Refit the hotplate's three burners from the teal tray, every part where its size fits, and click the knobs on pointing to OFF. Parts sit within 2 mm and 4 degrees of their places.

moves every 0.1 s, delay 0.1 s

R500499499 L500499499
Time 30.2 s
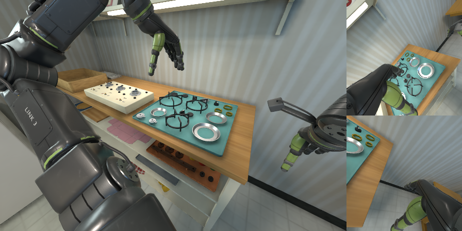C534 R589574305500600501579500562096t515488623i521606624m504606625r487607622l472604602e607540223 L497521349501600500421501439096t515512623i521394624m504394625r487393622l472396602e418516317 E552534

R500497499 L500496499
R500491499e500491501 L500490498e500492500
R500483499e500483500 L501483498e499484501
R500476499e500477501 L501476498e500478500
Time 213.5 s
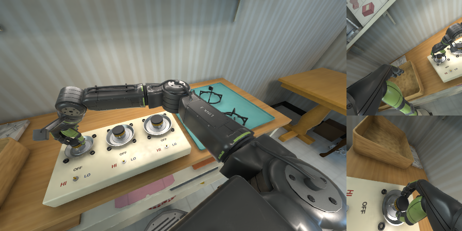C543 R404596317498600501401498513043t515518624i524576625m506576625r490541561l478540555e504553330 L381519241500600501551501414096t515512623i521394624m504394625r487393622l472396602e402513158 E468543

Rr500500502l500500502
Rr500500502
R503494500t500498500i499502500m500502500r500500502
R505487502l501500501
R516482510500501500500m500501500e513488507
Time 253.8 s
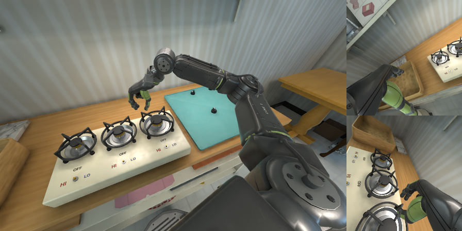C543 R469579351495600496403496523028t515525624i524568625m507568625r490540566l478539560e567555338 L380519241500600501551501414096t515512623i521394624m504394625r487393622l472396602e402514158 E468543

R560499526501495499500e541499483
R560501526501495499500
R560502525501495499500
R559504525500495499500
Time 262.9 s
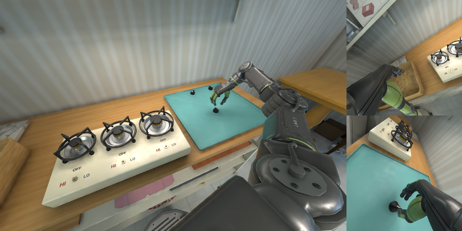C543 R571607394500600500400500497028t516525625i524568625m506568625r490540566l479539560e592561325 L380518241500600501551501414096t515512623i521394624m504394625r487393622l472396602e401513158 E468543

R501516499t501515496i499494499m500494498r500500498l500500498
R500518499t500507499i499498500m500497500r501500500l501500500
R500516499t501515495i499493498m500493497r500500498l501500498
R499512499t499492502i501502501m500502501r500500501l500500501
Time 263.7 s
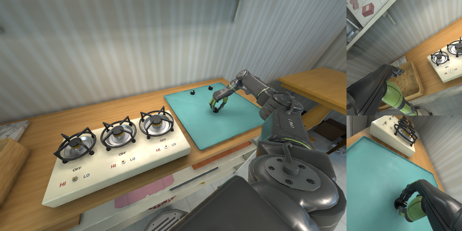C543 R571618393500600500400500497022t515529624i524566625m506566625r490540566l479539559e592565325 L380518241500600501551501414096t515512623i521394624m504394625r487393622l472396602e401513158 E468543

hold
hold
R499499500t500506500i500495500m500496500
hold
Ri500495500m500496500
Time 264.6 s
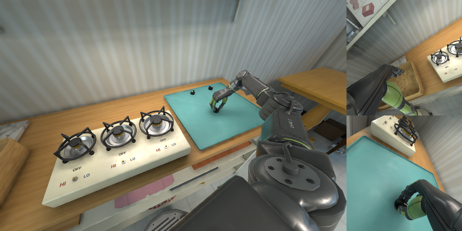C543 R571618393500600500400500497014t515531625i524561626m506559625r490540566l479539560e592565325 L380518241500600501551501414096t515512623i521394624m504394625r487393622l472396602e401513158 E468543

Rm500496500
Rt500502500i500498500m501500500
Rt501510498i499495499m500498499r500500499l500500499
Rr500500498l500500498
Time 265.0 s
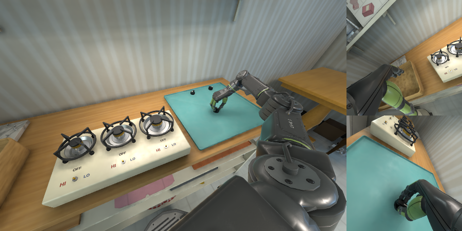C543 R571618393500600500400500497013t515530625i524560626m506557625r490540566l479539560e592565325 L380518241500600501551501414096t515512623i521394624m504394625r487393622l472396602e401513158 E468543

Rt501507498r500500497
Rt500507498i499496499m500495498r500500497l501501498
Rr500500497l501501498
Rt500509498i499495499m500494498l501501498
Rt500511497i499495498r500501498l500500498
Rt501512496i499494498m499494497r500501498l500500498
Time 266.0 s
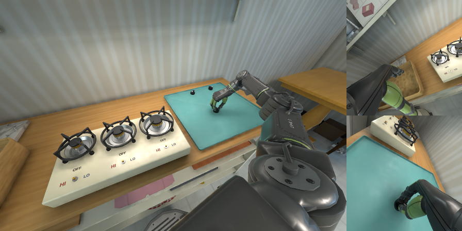C543 R571618393500600500400500497006t515535624i523557626m506556625r490541559l479540554e592565325 L380518241500600501551501414096t515512623i521394624m504394625r487393622l472396602e401513158 E468543

hold
R499495499t501518493r499501498l500501499
R498486498
R490474493500499500500
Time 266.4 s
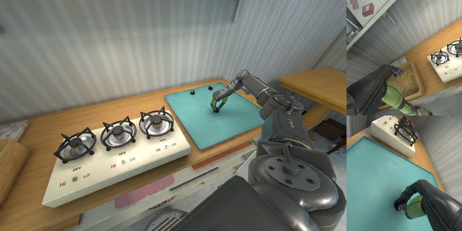C543 R571617393500600500400500497006t515535624i524557625m507556625r490542557l478541552e592565324 L380518241500600501551501414096t515512623i521394624m504394625r487393622l472396602e401513158 E468543

R478462484500498500500
R467456477500497500500
R459456472500497500500
R455461469500497501500e513487490
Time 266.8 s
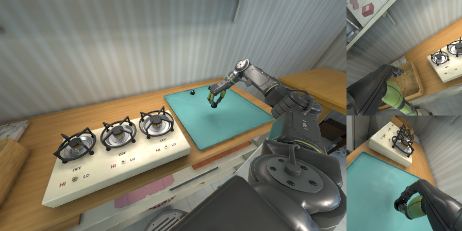C543 R560601386500600500400500494006t515535624i524557625m507556625r489543557l478542552e598560320 L380518241500600501551501414096t515512623i521394624m504394625r487393622l472396602e401513158 E468543

R452465467500497501500
R449471465499497501500
R448476465499497501500
R447480464499497501500
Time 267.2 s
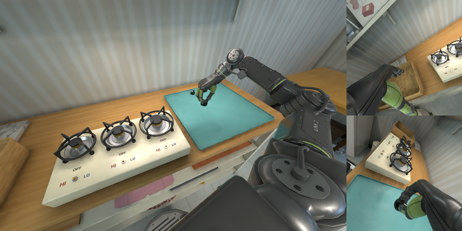C543 R539587372500600500401500489006t515535624i524557625m507556625r489543557l478542552e601556317 L380518241500600501551501414096t515512623i521394624m504394625r487393622l472396602e401513158 E468543

R446484463500496500500m498490495r500501499l500500499
R445487463500496500500
R446491463499497501500
R445493463499497501500e478499518
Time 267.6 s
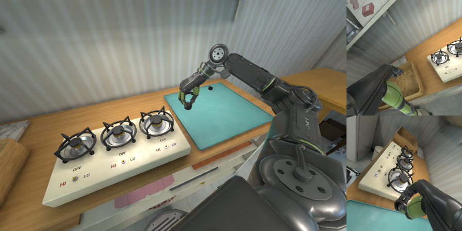C543 R515580356500600500401500484006t515535624i524557625m506556625r490543556l478542551e597557322 L380518241500600501551501414096t515512623i521394624m504394625r487393622l472396602e402513158 E468543

R445495463500497501500
R445497462500496501500
R445499462500496501500
R446500463500497501500
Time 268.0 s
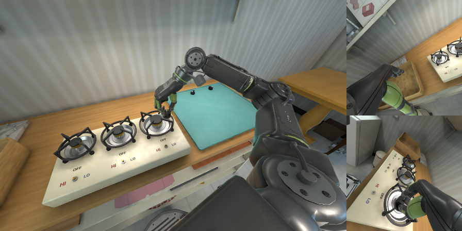C543 R491579340499600500402499478006t515535624i524557625m505556625r490543556l478542551e584557331 L380518241500600501551501414096t515512623i521394624m504394625r487393622l472396602e402513158 E468543

R446501462500497501500
R446502462500497501500e449495516
R446502462500496501500
R446504462500496501500
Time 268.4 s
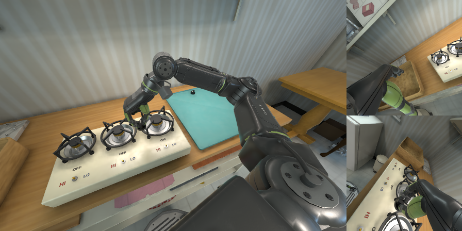C543 R466578323499600500404499473006t515535624i524557625m505556625r490543556l478542551e564555339 L380518241500600500551500414096t515512623i521394624m504394625r487393622l472396602e402512158 E468543

R447504463500497501500
R447507463500497501500
R447508464500497501500
R448510464500497501500
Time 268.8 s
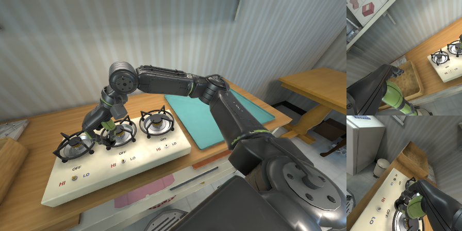C543 R442581307499600499405498468006t515535624i524557625m505556625r490543556l478542551e537554341 L380517241500600500551501414096t515512623i521394624m504394625r487393622l472396602e403512159 E468543

R448511464500497501500e444499483
R453512467500497501500e450500481
R460512473500497501500e459502481
R473513481t500517494m500490495
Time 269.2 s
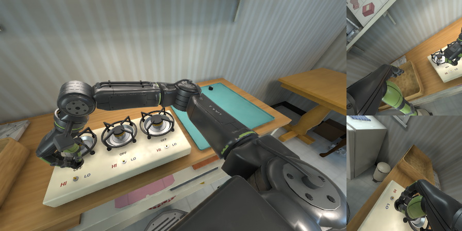C543 R420587291499600499407498463006t515535624i524557625m505556625r490543556l478542551e513555335 L380519241500600501551501414096t515512623i521394624m504394625r487393622l472396602e403513158 E468543

R486510490
R496508497
R501503500500500501500
hold
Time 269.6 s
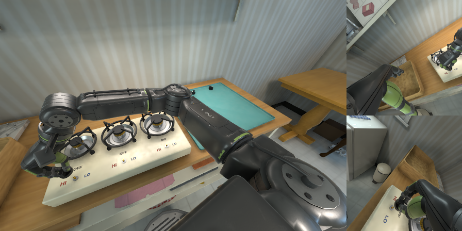C543 R414591287498600499407498463006t515535624i524557625m506556625r490543556l478542551e504557330 L381518241500600501551501414096t515512623i521394624m504394625r487393622l472396602e403513159 E468543

R501499500500500501500
hold
hold
hold
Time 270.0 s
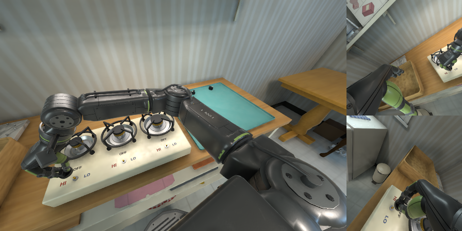C543 R414591287497600499407497463006t515535624i524557625m506556625r490543556l478542551e505557330 L380518241500600501551501414096t515512623i521394624m504394625r487393622l472396602e403513159 E468543

hold
R503499501
R504499501
hold
hold
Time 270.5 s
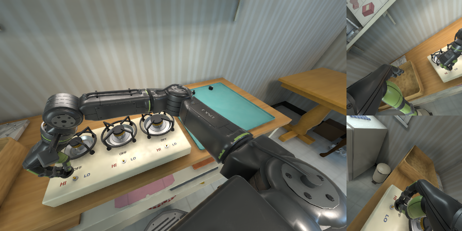C543 R414591288497600499407497463006t515535624i524557625m506556625r490543556l478542551e505557331 L380518241500600501551501414096t515512623i521394624m504394625r487393622l472396602e403513159 E468543

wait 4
R503505497500497499500
R505511495499495498500
R504513496499496499500
R502511499
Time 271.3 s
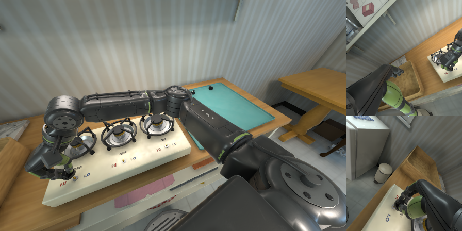C543 R415594287499600498409498459006t515535624i524557625m506556625r490543556l478542551e505559331 L380518241500600501551501414096t515512623i521394624m504394625r487393622l472396602e403513159 E468543

R502508500
R502505500
R501503500
R501504500
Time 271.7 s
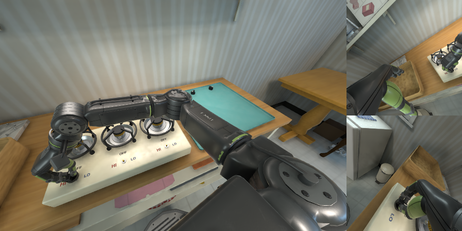C543 R416598286499600498409498458006t515535624i524557625m506556625r490543556l478542551e506562330 L380518241500600501551501414096t515512623i521394624m504394625r487393622l472396602e403513159 E468543

R501504499
R501506499
hold
R501500500
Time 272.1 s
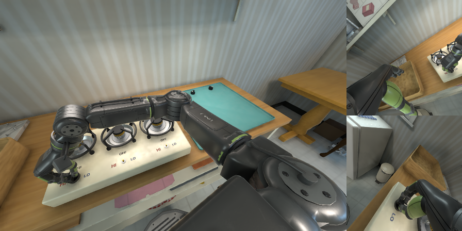C543 R415600286499600498409498458006t514535624i524556625m506555625r490543556l478542551e505563330 L380518241500600501551501414096t515512623i521394624m504394625r487393622l472396602e402513159 E468543

hold
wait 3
R501502499
R501505499
R501506499
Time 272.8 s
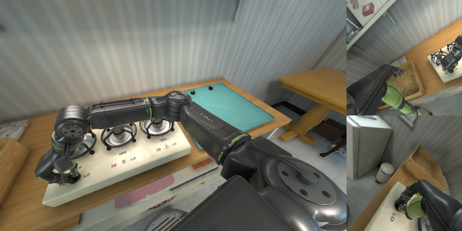C543 R415601286499600498409498458006t514535624i523556625m506555625r490543556l478542551e505563330 L380518241500600501551501414096t515512623i521394624m504394625r487393622l472396602e402513159 E468543

R501507500
R501508500
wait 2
R501509500
hold
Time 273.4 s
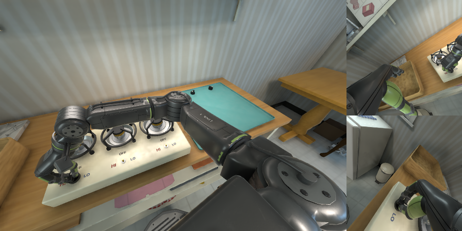C543 R415601287499600498409498458006t514535624i523556625m506555625r490543556l478542551e505564330 L380518241500600501551501414096t515512623i521394624m504394625r487393622l472396602e402513159 E468543

Rt503519493i499492497m500492496
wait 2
R501510499
R501513499
R501515499
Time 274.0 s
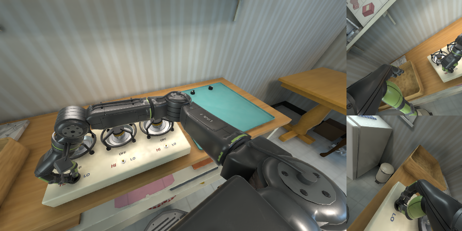C543 R415601287498600498409498458006t515534624i524555625m507555624r490543556l478542551e505564330 L380518241500600501551501414096t515512623i521394624m504394625r487393622l472396602e402513159 E468543

R501517500
R501517499
R501518499
hold
hold
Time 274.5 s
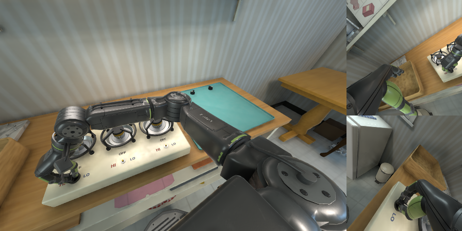C543 R414601287499600498409498458006t515535624i524556625m507555625r490543556l478542551e504564330 L380518241500600501551501414096t515512623i521394624m504394625r487393622l472396602e401513159 E468543

R501517499
R501514499
R501511499
R501508499
R501505499
R501502499
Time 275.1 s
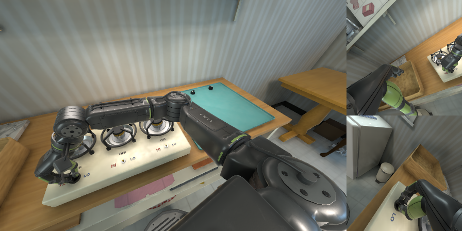C543 R415601287499600498409499458006t515534624i524556625m507555625r490543556l478542551e505564330 L380518241500600501551501414096t515512623i521394624m504394625r487393622l472396602e402513159 E468543

R502499499
R502496499
R501495499
hold
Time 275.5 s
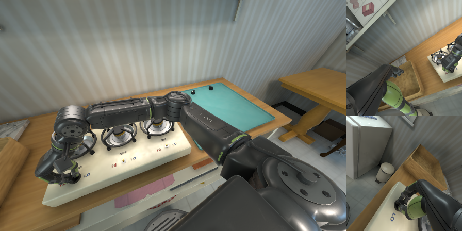C543 R416601286500600498409499458006t515534624i524556625m507555625r490543556l478542551e506563330 L380518241500600501551501414096t515512623i521394624m504394625r487393622l472396602e403513158 E468543

hold
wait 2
Rt501510497i499496498m499496498
R501495499t500501500i500501500m500499500
Rt500498500i500502500m500502500
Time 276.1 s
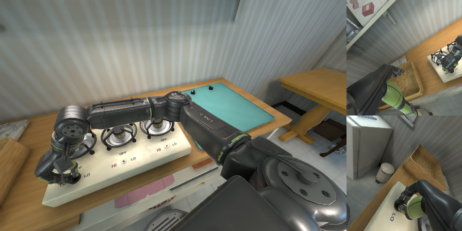C543 R416601286499600498409498458007t515534624i524556625m506555625r490543556l478542551e506564330 L381518241500600501551501414096t515512623i521394624m504394625r487393622l472396602e403513158 E468543

R502495500t500496500i500504500m500504500
R502497500t500494499i500508500m500510499r500499502l500499501
R502498500m500508500r500498506l501497503
R501494500t500498500r500499504l501499504
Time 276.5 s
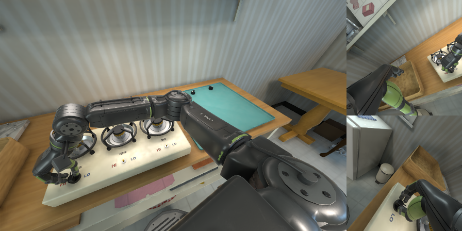C543 R415599286499600498409498458015t515530624i524560625m506560625r490543556l478542551e505563330 L381518241500600501551501414096t515512623i521394624m504394625r487393622l472396602e403513159 E468543

R501487500r500497504l501499503
R502477500r500498504l500501504
R502469500r500499504l501499505
R501467500r500501503
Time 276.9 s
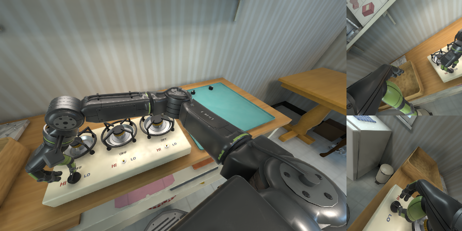C543 R416592286499600498409498458022t515528624i524565625m506565625r490540563l478540556e505560330 L380518241500600501551501414096t515512623i521394624m504394625r487393622l472396602e403513159 E468543

R501471500r500500502
R501480499
R501488500r500500501
R502494500
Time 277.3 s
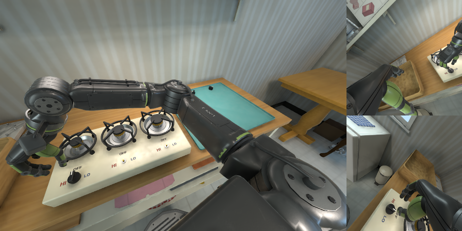C543 R415581286499600498409498458022t515528624i524565625m506565625r490540566l479539559e504554330 L380518241500600501551501414096t515512623i521394624m504394625r487393622l472396602e403513159 E468543

hold
hold
hold
B499498502
B495493508
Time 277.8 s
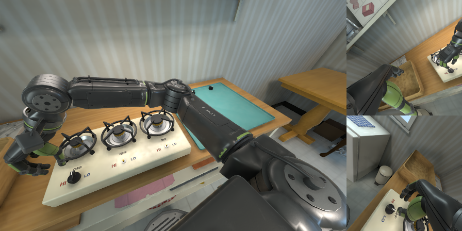C543 R416580286499600498409498458022t515528624i524565625m506565625r490540566l479539559e504553330 L380518241500600501551501414096t515512623i521394624m504394625r487393622l472396602e403513159 E468543

B489485517
B484477526
B479469535
B475462542
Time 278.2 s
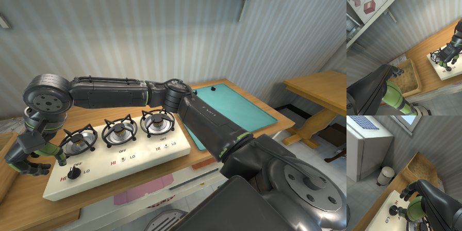C543 R417581286500600498409499458022t515528624i524565625m506565625r490540566l479539559e506553330 L381518241500600500551500414096t515512623i521394624m504394625r487393622l472396602e405513158 E468543

B471456548
B468452553
B466447558
B465445561
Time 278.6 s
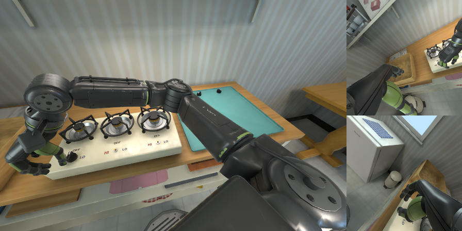C543 R416580287499600498409498458022t515528624i524565625m506565625r490540566l479539559e505553330 L381518241500600501551501414096t515512623i521394624m504394625r487393622l472396602e404512159 E468543

B464442564
B464443563
B464444562
B465445560
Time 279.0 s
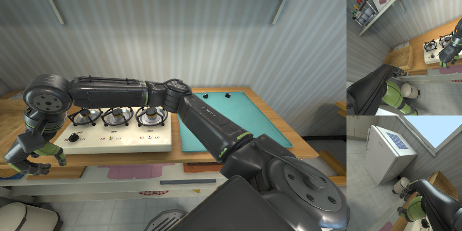C543 R416580287499600498409498458022t515528624i524565625m506565625r490540566l479539559e504553331 L381518241500600501551501414096t515512623i521394624m504394625r487393622l472396602e403513159 E468543

B467448557
B470454551
R499500502 B473459546
B477465540
